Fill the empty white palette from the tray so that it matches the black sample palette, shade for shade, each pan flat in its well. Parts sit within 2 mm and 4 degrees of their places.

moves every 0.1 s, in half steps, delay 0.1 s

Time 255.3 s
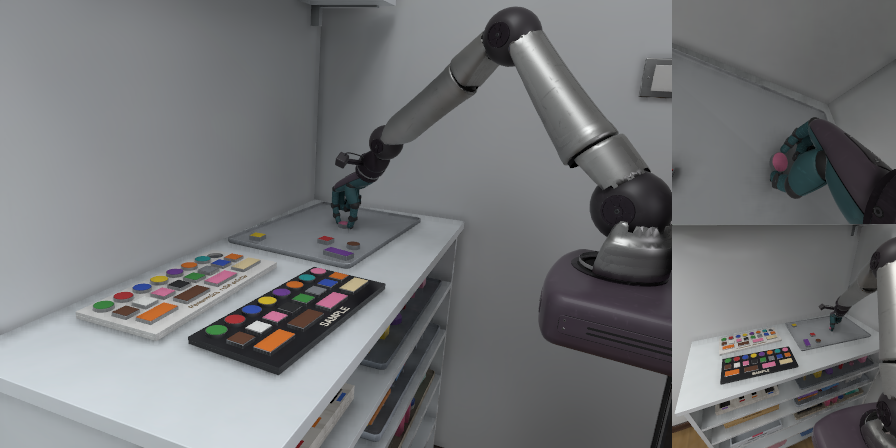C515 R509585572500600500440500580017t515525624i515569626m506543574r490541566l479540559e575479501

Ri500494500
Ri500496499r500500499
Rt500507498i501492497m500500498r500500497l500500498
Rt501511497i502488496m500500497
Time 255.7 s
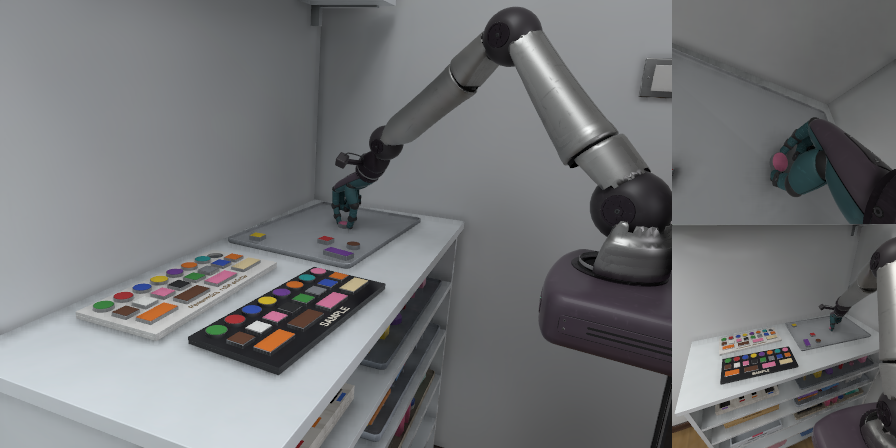C515 R509585572500600500440500580014t515526625i515567625m506544573r490541565l479540559e575479501

Ri502489497m500500497r500500497l501500497
Rt501512497m500500497r500500497
R502488500m500500497r500500497l501500498
R502470500m500500497r500500497l500500498
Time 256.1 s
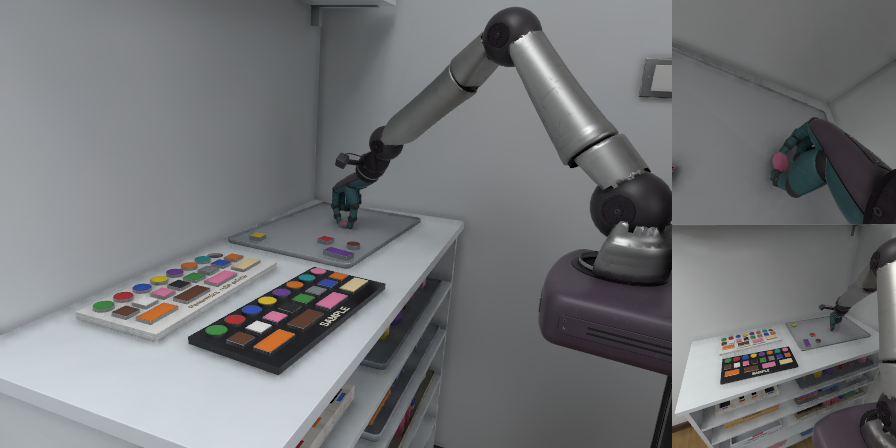C515 R509585572500600500440500580013t515527624i516567625m507544569r490540562l479540556e575478501

R493456491500502500500
R478452474500504500500m500500497r500501497l500500498
R454458450500506500500
R434466427500508500500m500500497r500501497l500501498
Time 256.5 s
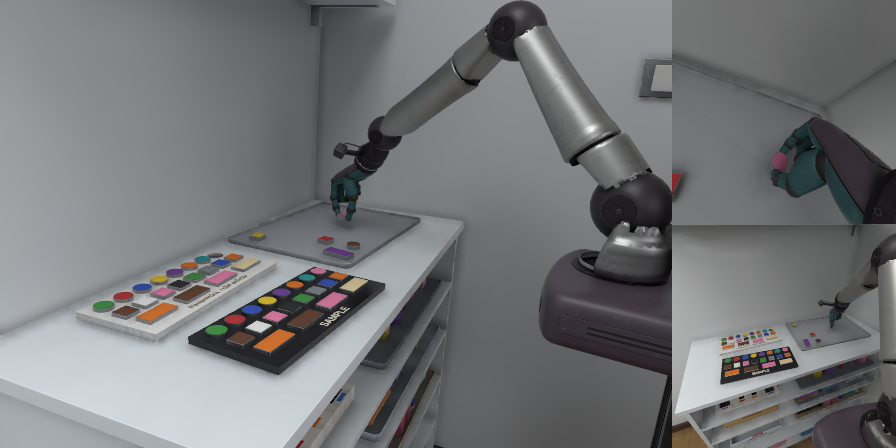C515 R506578569500600500442500581013t515527624i516567625m507544566r490541558l479540553e575476496

R421476412500508500500
R414484405500510500500e444504426
R412490403500510500500m500501498r499501499l500501499
R412494403500510500500
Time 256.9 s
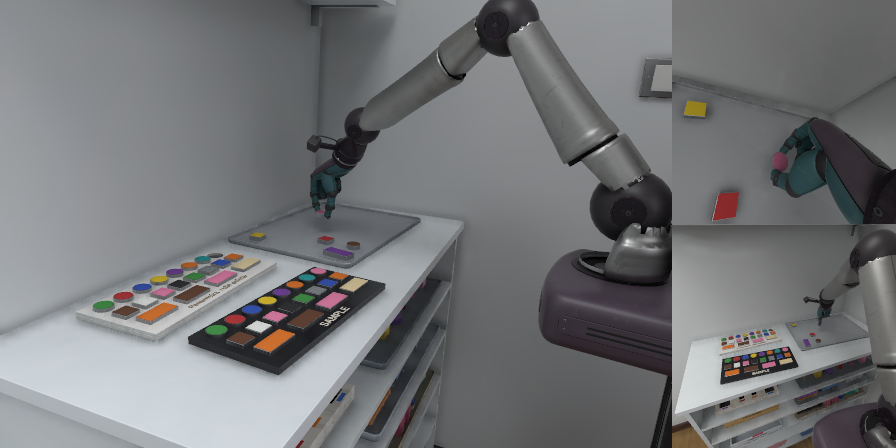C515 R491574554500600500446500584013t515527624i516567625m507544564r490542557l478541552e566475483

R414498403500510500500
R414498403500510500500
R414498405500508500500
R414498405500508500500
